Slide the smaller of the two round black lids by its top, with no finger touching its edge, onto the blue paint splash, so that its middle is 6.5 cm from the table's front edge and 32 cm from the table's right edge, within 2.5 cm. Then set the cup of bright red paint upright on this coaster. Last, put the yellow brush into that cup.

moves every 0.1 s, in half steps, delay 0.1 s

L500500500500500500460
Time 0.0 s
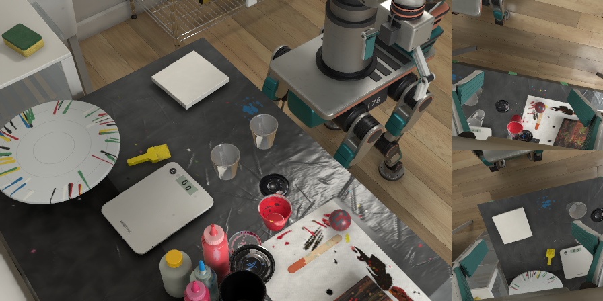C551 R490727552500600500558500419144e464672632 L575745493500600500558500419144e657671514

R493498510 L492506494500506506460
R483498528 L477516484498516515460
R467494553 L455532471497528528460
R455492575 L433544461497542542460
R445490592 L411556456504552553460
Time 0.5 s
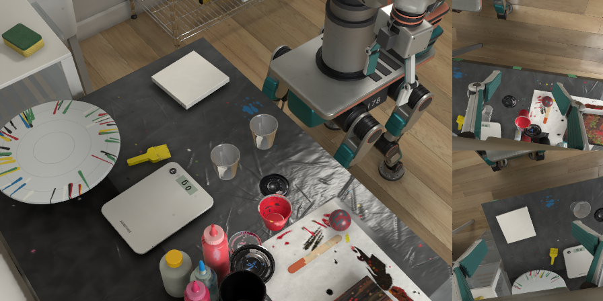C551 R486727557500600500558500419144e461672636 L571748490490599500549505413092e659677510

R439490602 L394562457516558558460
R436490605 L380566459522552550460
R434492606 L373570461525542539460
R437490603 L379568461513526523471
R444490595 L393562459496510509500e386688413
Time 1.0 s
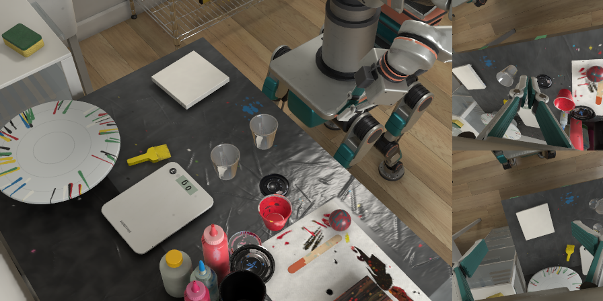C551 R473725579500600499558499419144e451672657 L548761481459589522510528405000e658713486

R450492587 L402556455479500500500
R450492587 L397556452464500489500
R448492587 L388560450455506479500
R454494573e486522570 L382566456458518470500
R464494556e487522551 L387570467467528466500
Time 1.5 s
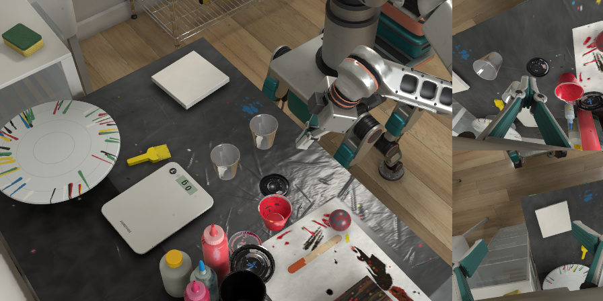C551 R462723598500600499558499419144e448674678 L526775471464593509504511401000e629748471

R481498535 L418582481480524472500
L454594490489514482500
L484592494
L497578497498500499500
L499550498
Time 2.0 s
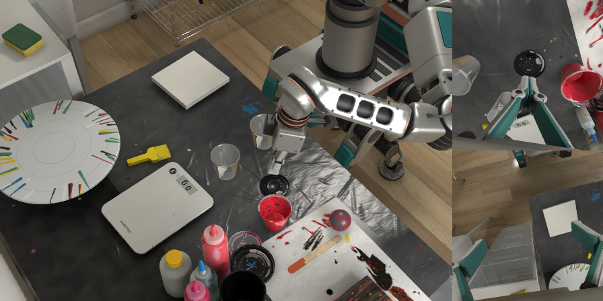C551 R459722604500600500558500419144e446677685 L512792468480598502492501400000e603758470

hold
R500498500
hold
hold
hold
L502518501
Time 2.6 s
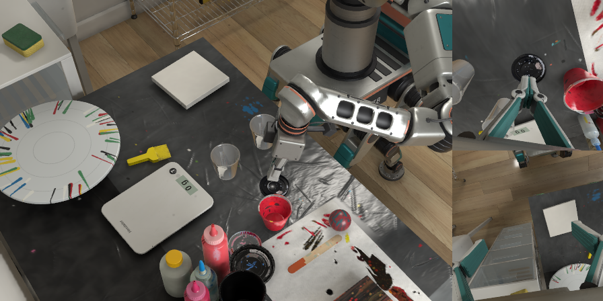C551 R459722604500600500558500419144e446676685 L512797468479598502492500400000e604762471

L504536501e508526508
L507544502e510532512
L504540501
L502530499
L502524499
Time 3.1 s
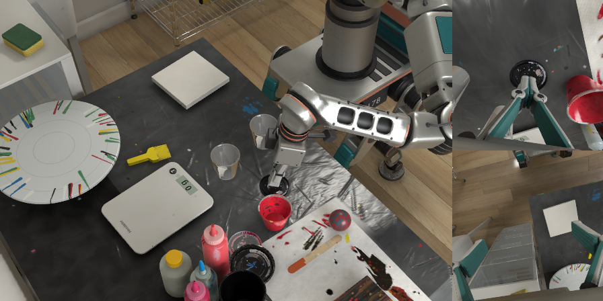C551 R459722604500600500558500419144e446677685 L512803469479598502492500400000e606766473

L500516500
L500510500
hold
hold
hold
L508512514
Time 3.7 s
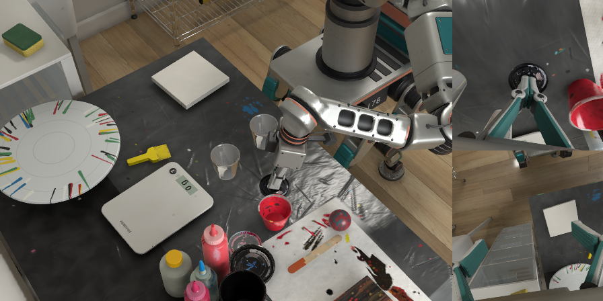C551 R459722604500600500558500419144e446677685 L513805469479598502492500400000e606767473

L519514530
L528514546
L532514553
R499500498 L533516557
L533516557
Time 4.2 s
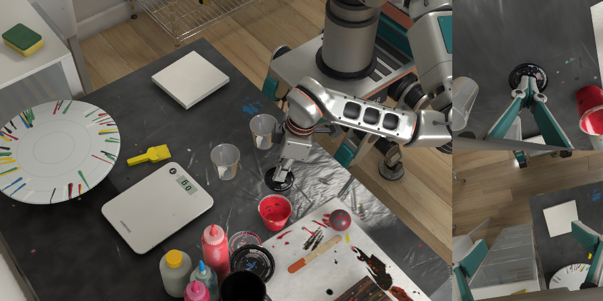C551 R459722604500600500558500419144e446677685 L516805475478598500493499400000e610767473

L531516560
L531516560
L530516562e524504504
L530516562e522506504
L528516563e518506505
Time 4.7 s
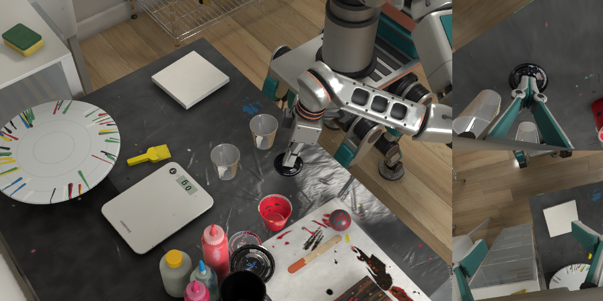C551 R459723604500600500558500419144e446677685 L523805486478598500493499400000e616765473

L526516563
L523516566
L519516567
L513516567
L506514567
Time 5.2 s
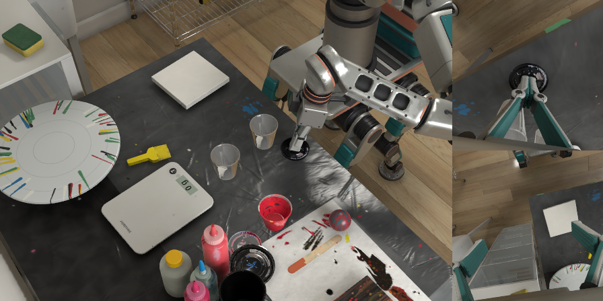C551 R459722604500600500558500419144e446677685 L527805498479598500493498400000e618765474

L496514568
L488514568
L479514564
L472514562e442530508
L466514557
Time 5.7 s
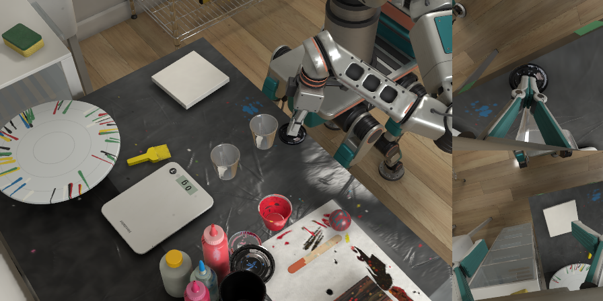C551 R459722604500600500558500419144e446677685 L525805511479598500493499400000e611766473

L461514554
L458514551
L453514548
L452514545
L449514541
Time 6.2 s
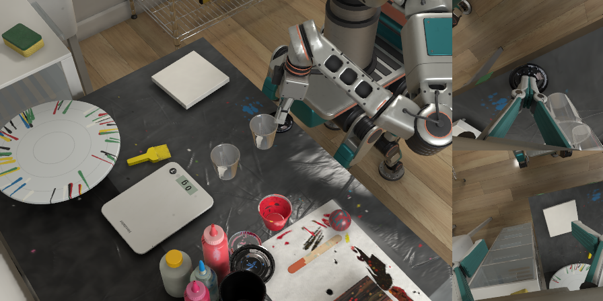C551 R459722604500600500558500419144e446677685 L517805521480598501492499400000e597769474

L449514539e433524521
L446514538
L446514536
L445514534
L452514530
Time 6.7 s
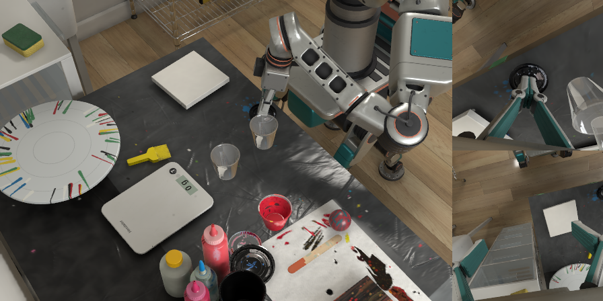C551 R459722604500600500558500419144e446677685 L506805528480598501492500400000e582771477

L461514523
L475514515
L486512508
L495496504
L497478503e491486496
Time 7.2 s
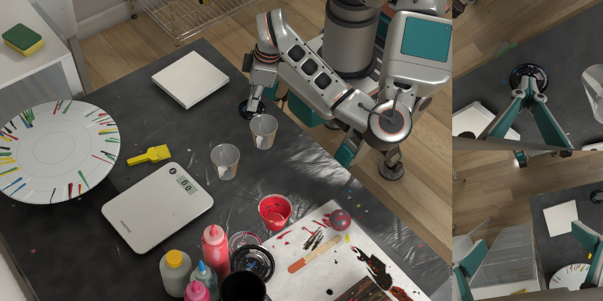C551 R459722604500600500558500419144e446677685 L500805532480598501492500400000e574771480

L499458502e487470491
L501444502e482456488
L500458500
L500480500
hold
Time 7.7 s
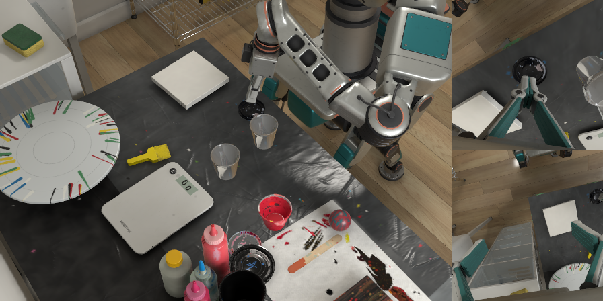C551 R459722604500600500558500419144e446676685 L500797532479598501492500400000e572765478

hold
hold
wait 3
L500504500
hold
hold
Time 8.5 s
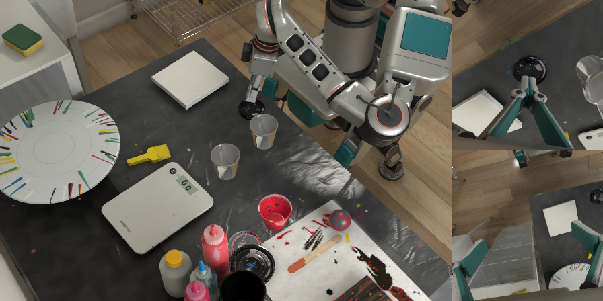C551 R459722604500600500558500419144e446677685 L500797532479598502492500400000e571764478

hold
hold
L502480491500498500540
L503456482499496498540
L503426466501494496540
L507410450500492494540e506414471
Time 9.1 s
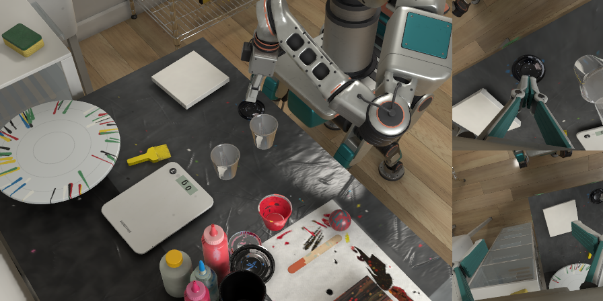C551 R459722604500600500558500419144e446677685 L500794531479598501493500400007e571762477

L510416424502488491540e525422470
L514434403502486491540e542440472
L516462381502484491538e554464477
L516484373502484491500
L517498368499484490500
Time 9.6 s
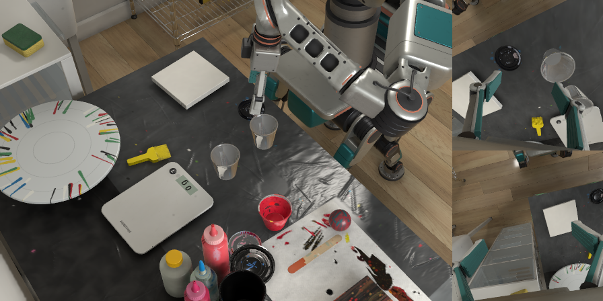C551 R459722604500600500558500419144e446677685 L502779515484599501502501400098e577747471

L518502366499484490500
L518502366499486490500e541494491
L518502366500486492500e533498493
L517504368500484492500e524498495
L519504368499484490500e519486495
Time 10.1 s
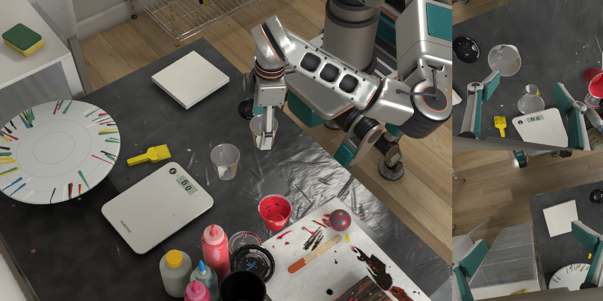C551 R459722604500600500558500419144e446677685 L506778487491600501513502401098e587745468

L517506368499484490500e513480496
L518508370498486492500
L517514375498488494500
L517518383498490494500
L514520403
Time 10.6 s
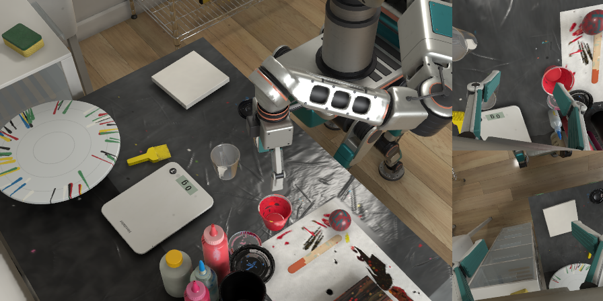C551 R459722604500600500558500419144e446677685 L509780459498600501523501403098e590743467

L510518424497496497500
L505512453
hold
L500502494498498501500
hold
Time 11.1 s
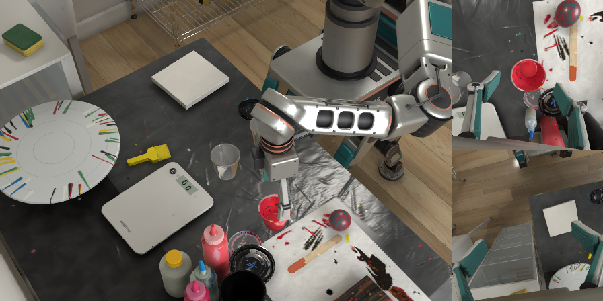C551 R459722604500600500558500419144e446677685 L512783444500600501526500404098e588744468

hold
hold
L498500501
L498510501
L498530501
L500552500
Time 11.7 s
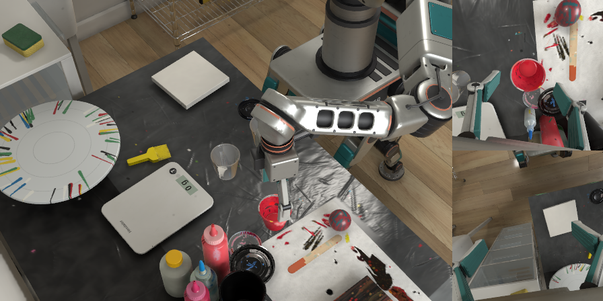C551 R459722604500600500558500419144e446677685 L511784444500600500527500404098e588744468

L500568500e502548508
L500568500
L498562501
L500546500
hold
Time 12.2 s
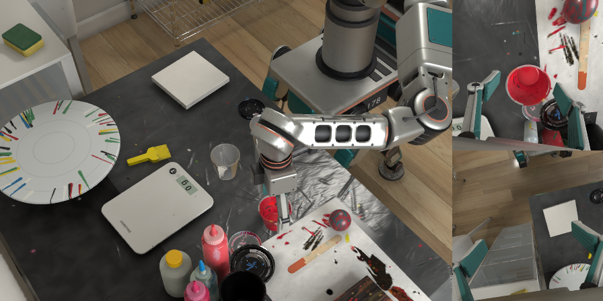C551 R459722604500600500558500419144e446677685 L511797444500600500527500404098e589752469

hold
hold
L500502500
hold
L500502500500500500468
L500500500
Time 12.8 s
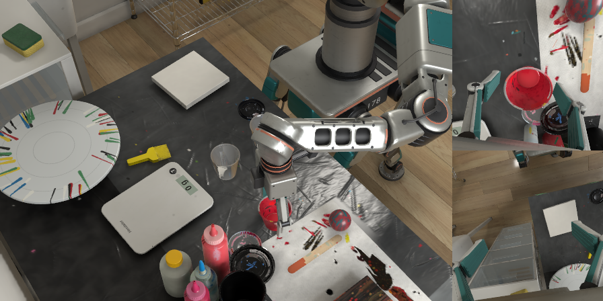C551 R459722604500600500558500419144e446677685 L511799444500600500527500404098e589754470

hold
hold
L500496500
L499478502
L500454506
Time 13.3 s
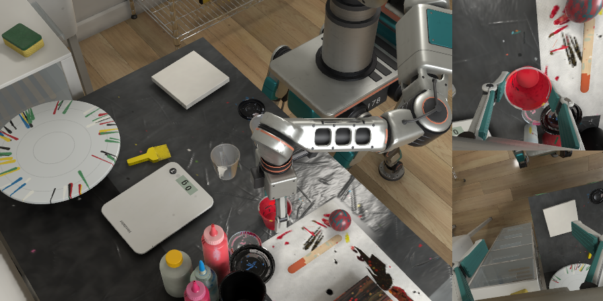C551 R459722604500600500558500419144e446677685 L511799444500600500527500404068e589754470

L499426511
L499406519
L496398537
L491402558
L487426587e500434494
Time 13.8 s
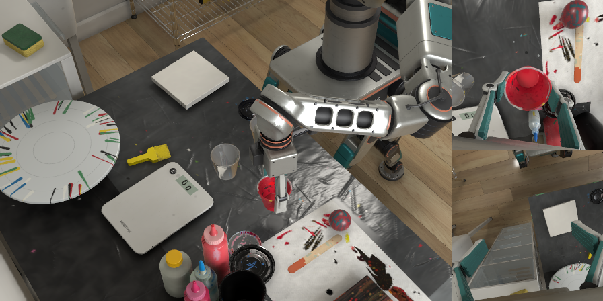C551 R459722604500600500558500419144e446677685 L511782448500600500527500404068e589745468

L485454610
L486480627
L484492635
L483498638
L483500638
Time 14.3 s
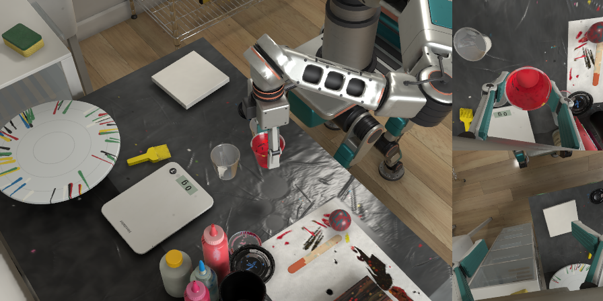C551 R459723604500600500558500419144e446677685 L508774472500600499527499404068e588734467

L483500638e458488508
L483500638e449490510
L481500638e442488514
L483502638e436484518
L483504638e431484521
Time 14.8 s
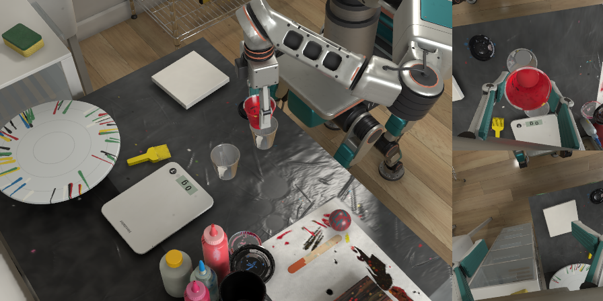C551 R459722604500600500558500419144e446677685 L504774501500600499527499404068e580731469

L485512633e428492524
L485534616e432512525
L488556597e442532524
L491576571e460554520
L495584547e475566515
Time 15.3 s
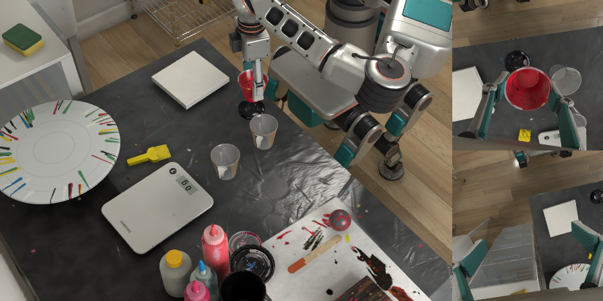C551 R459722604500600500558500419144e446677685 L501780526500600499527499404068e565731474

L497580528
L498566515
L498540509
hold
hold
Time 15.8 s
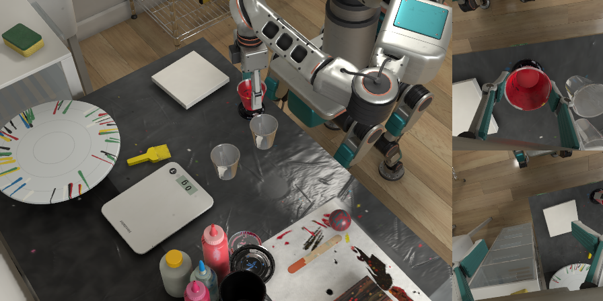C551 R459722604500600500558500419144e446677685 L500794532500600500527500404068e562742476

hold
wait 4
L502498499
hold
hold
hold
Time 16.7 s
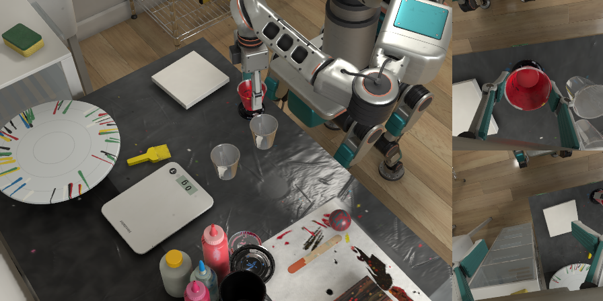C551 R459722604500600500558500419144e446677685 L501794532500600500527500404068e562743476

L494510502
L491520505
L489526505
L492524502
hold
hold
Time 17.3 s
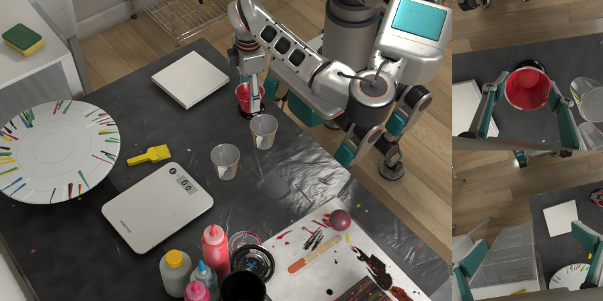C551 R459722604500600500558500419144e446677685 L499798532500600500527500404068e561745477

hold
hold
L500500500500500500530
hold
hold
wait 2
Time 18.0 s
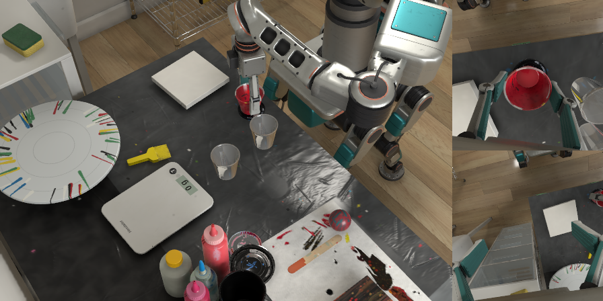C551 R459722604500600500558500419144e446677685 L499798532500600500527500404086e561746477

hold
L500492500
L500476500
L500454500
L500434500e493452498
L500428500
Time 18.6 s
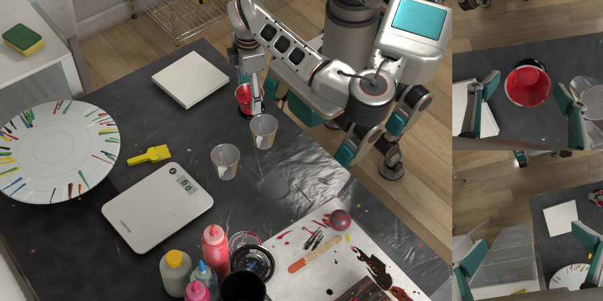C551 R459722604500600500558500419144e446677685 L499795532500600500527500404099e561743477

L501430502
L500448500
L500468500
hold
hold
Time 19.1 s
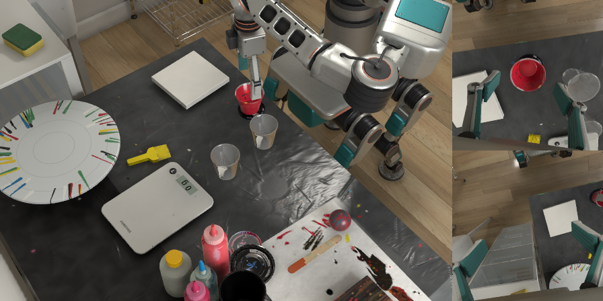C551 R459722604500600500558500419144e446677685 L499782532500600500527500404098e560733476

L500500500
hold
L498500499500500500460
L480500489499500504460
L459500474496498509460
L430500457496498514500e488526508
